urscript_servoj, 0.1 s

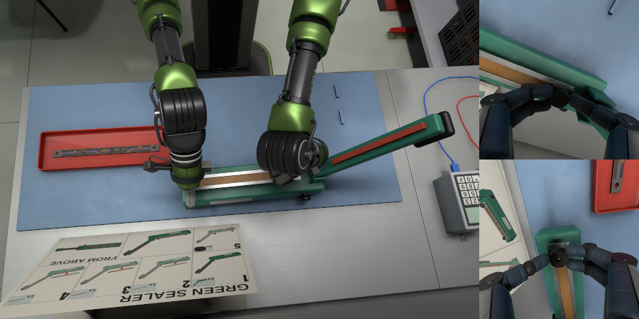R joints -9 21 78 -8 -59 -168, 660 -146 951, 0 0 -100, -100 3 0, 20, tips 0 -21 130, 12 17 131, -12 17 130. L joints -18 45 36 -32 -106 -55, 657 91 950, 0 0 -100, -32 95 0, 21, tips 0 21 129, 12 -17 131, -12 -18 130. Torso joints 757. Base. Camera 877 -109 1756, -31 9 -95, 10 99 6
servoj([-0.1520, 0.3609, 1.3635, -0.1344, -1.0373, -2.9350]) # right
rq_move(214) # right
set_thumb([0.000, -0.021, 0.130]) # right
set_index([0.012, 0.017, 0.131]) # right
set_middle([-0.012, 0.017, 0.130]) # right
servoj([-0.3182, 0.7932, 0.6329, -0.5598, -1.8425, -0.9596]) # left
rq_move(212) # left
set_thumb([0.000, 0.021, 0.129]) # left
set_index([0.012, -0.017, 0.131]) # left
set_middle([-0.012, -0.018, 0.130]) # left
set_torso([0.757])
set_base([0.000, 0.000, 0.0000])

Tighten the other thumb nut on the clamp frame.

servoj([-0.1566, 0.3619, 1.3592, -0.1594, -1.0402, -2.8953]) # right
rq_move(221) # right
set_thumb([0.000, -0.020, 0.130]) # right
set_index([0.012, 0.013, 0.131]) # right
set_middle([-0.012, 0.012, 0.131]) # right
servoj([-0.3205, 0.7847, 0.6477, -0.5711, -1.8345, -0.9879]) # left
rq_move(218) # left
set_thumb([0.000, 0.022, 0.130]) # left
set_index([0.012, -0.015, 0.131]) # left
set_middle([-0.012, -0.013, 0.130]) # left
set_base([0.000, 0.000, -0.0003])
